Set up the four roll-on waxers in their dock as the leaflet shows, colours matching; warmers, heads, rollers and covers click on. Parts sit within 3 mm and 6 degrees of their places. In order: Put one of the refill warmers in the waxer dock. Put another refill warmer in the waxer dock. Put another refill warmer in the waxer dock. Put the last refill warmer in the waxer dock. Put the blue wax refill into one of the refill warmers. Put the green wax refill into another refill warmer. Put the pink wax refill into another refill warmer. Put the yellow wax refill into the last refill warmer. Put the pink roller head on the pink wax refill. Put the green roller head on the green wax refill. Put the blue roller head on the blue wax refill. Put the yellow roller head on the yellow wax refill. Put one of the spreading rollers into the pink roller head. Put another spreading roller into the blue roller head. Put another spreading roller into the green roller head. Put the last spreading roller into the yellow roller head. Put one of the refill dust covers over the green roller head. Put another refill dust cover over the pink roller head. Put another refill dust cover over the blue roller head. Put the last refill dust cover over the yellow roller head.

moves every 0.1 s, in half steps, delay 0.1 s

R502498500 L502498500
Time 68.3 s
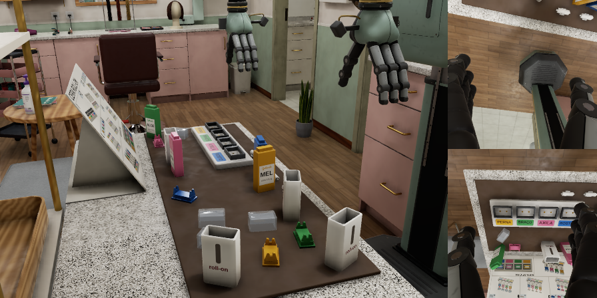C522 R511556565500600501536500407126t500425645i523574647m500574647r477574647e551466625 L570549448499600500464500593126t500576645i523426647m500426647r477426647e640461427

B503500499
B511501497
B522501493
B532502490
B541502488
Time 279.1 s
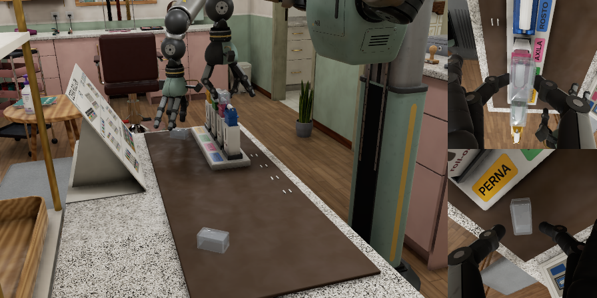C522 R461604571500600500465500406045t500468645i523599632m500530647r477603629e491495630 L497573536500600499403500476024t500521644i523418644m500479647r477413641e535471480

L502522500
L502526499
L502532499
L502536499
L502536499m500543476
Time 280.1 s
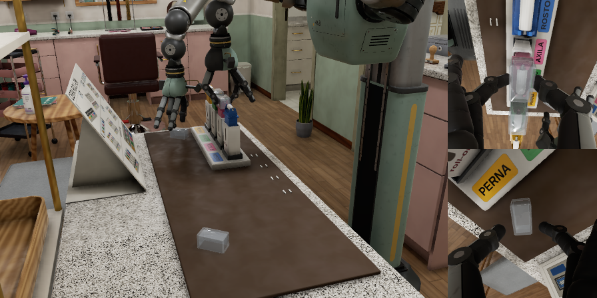C522 R461604571500600500465500406045t500468645i523599632m500530647r477603629e491496629 L497576536501600499403501476024t500521644i523418644m500479646r477413641e534473480

L504488501
hold
hold
hold
L502504499
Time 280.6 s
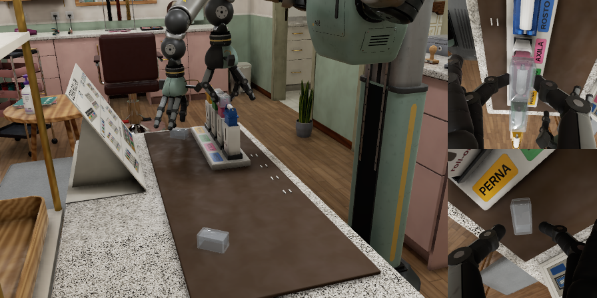C522 R461603571500600500465500406045t500468645i523599632m500530647r477603629e491495630 L497575536501600499403500476024t500521644i523418644m500479646r477413641e535473480

L502508499t500478491m500535484r500499499
L502506500t500492497m500513496
Lt500501500m500501500r500499500
Lm500500499
Lt500501500m500500499
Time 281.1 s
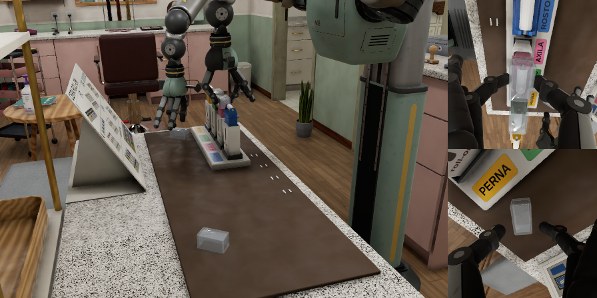C522 R461604571500600500465500406045t500468645i523599632m500530647r477603629e491495630 L497576536501600499403500476028t500523644i523418644m500477646r477414642e534473480

hold
L502500499t500503500m500498500r500501501
Lt500508500i500493496m500494500r500495497
Lt500510501i500488493m500492501r500490493
Lt500507501i500485490m500495501r500493495
Li500487490r500495496
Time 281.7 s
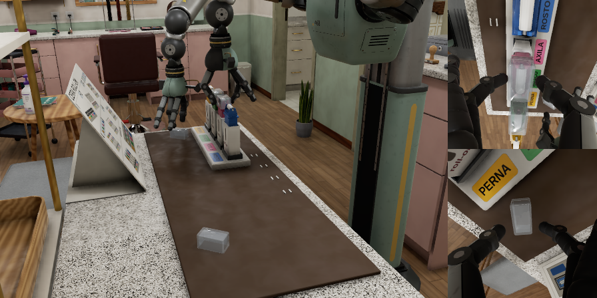C522 R461604571500600500465500406045t500468645i523599632m500530647r477603629e491495630 L497576536501600499403500476039t500529644i523413641m500472646r477409639e534473480

Li500491492r500495496
Li500494495r500493494
Li500496497r500493494
hold
L502498500
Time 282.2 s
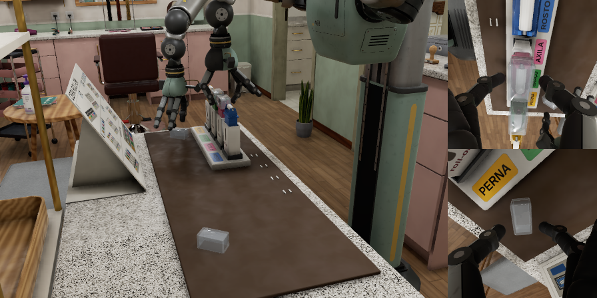C522 R461604571500600500465500406045t500468645i523599632m500530647r477603629e491495630 L497576536501600499403500476045t500532645i523398629m500469647r477400632e534473480

L502492500
L502474500
L502458499
L502460490500498500500e515474497
L502470476500494500500e517480488
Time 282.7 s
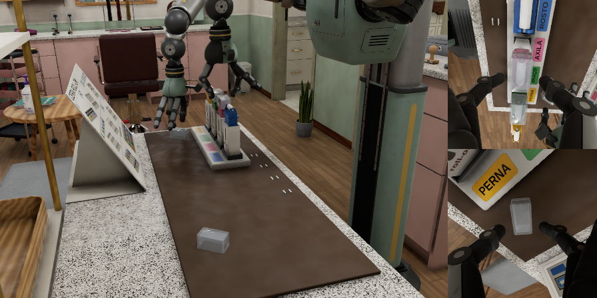C522 R461604571500600500465500406045t500468645i523599632m500530647r477603629e491495630 L497569535500600499403500476045t500532645i523398629m500469647r477399630e537469480

L498484448500488500500
L497494421500484500500
L497500401500480500500
L496504396500478500500
L497504394500476500500
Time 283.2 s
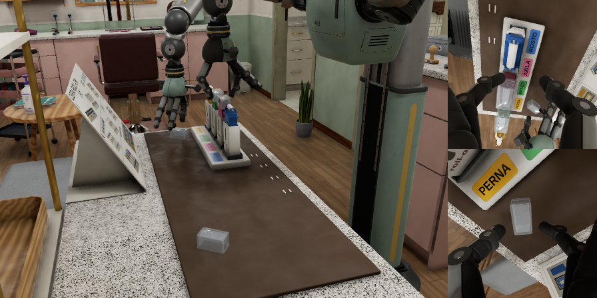C522 R461604571500600500465500406045t500468645i523599632m500530647r477603629e491495630 L496568517501600500407500463045t500532645i523398629m500469647r477399630e543469469

L497506394500476500500e536510445
L497508394498476501500
L496510398498478501500
L496520400500478500500
L495528404500478500500
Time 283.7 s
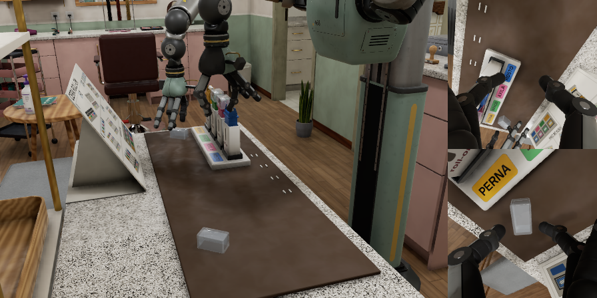C522 R461604571500600500465500406045t500468645i523599632m500530647r477603629e491495630 L495570488500600500418500443045t500532645i523398629m500469647r477399630e554472453

L496534404498478500500e517526471
L496538404498478501500
L496540406500480502500e514544468
L496540404500478502500e511550470
L496540404498478501500e507540479
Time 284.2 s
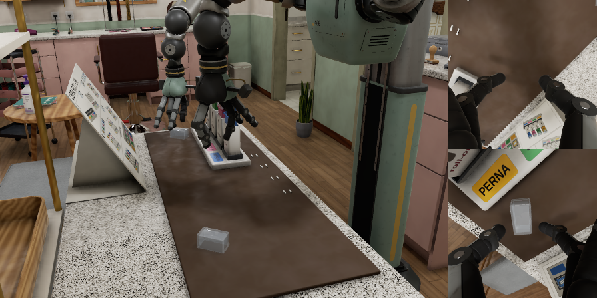C522 R461603571500600500465500406045t500468645i523599632m500530647r477603629e491495630 L494581462501600500431501428045t500532645i523398629m500469647r477399630e560481443

L496540406498480501500e504538484
L494538406500480502500e499546485
L496540406500478500500
L496540404498478500500e488544497
L496540406498478501500e488546499
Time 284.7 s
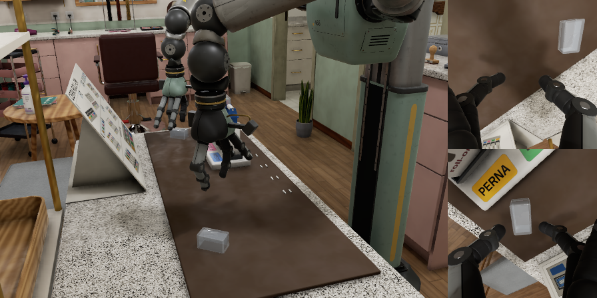C522 R461603571500600500465500406045t500468645i523599632m500530647r477603629e491495630 L493593435501600500447501415045t500532645i523398629m500469647r477399630e562492438

L497536413500480502500e483544504
L498532423500484502500
L498522442498488501500
L498514465498492501500
L500506484
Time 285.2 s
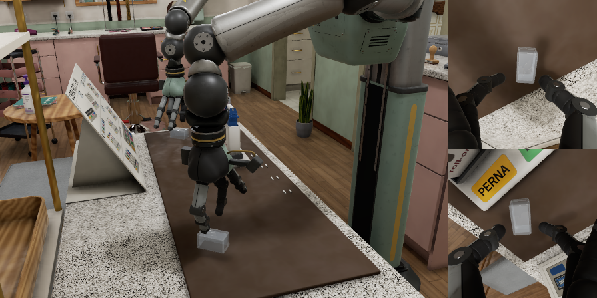C522 R461604571500600500465500406045t500468645i523599632m500530647r477603629e491495630 L492602413500600500461500408045t500532645i523398629m500469647r477399630e558503439

L501500496498498500500
L501496502
hold
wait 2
L501496504
hold
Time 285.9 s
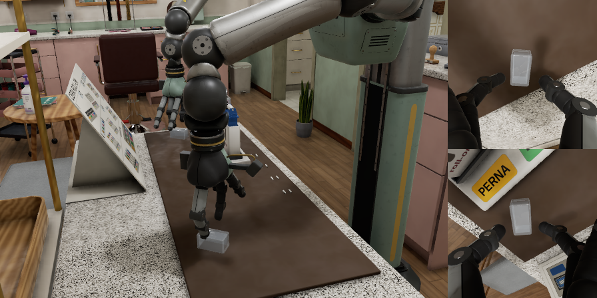C522 R461604571500600500465500406045t500468645i523599632m500530647r477603629e491495630 L492602413500600500462500407045t500532645i523398629m500469647r477399630e557503439

hold
hold
L503504505
L504512507
L507520506
L505524503
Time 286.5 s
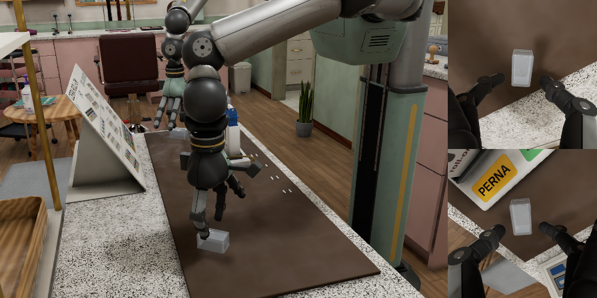C522 R461604571500600500465500406045t500468645i523599632m500530647r477603629e491495630 L492604413500600500462500407045t500532645i523398629m500469647r477399630e557504439

L503524503
L501522504t500498500m500502500e490528506
Re500498492 L501516504t500494500m500506500
L503508503t500491500m500509500
L501500502500500502500t500489500m500511500
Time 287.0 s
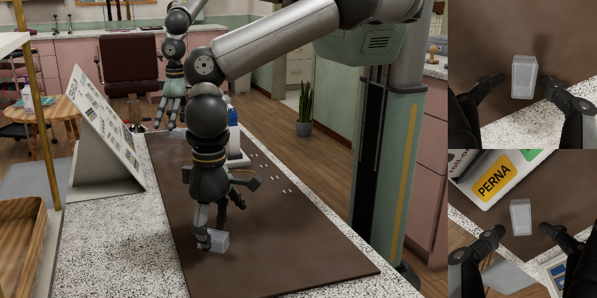C522 R461603571500600500465500406045t500468645i523599632m500530647r477603629e491494629 L492610414500600500462500407039t500529645i523398629m500473647r477399630e556509440

hold
L501496502t500492497i500501501m500512496r500500499
Lt500482492i500503503m500528487r500502502
Lt500473487i500506505m500541476r500505504
Lt500472486i500508506m500542475r500506505
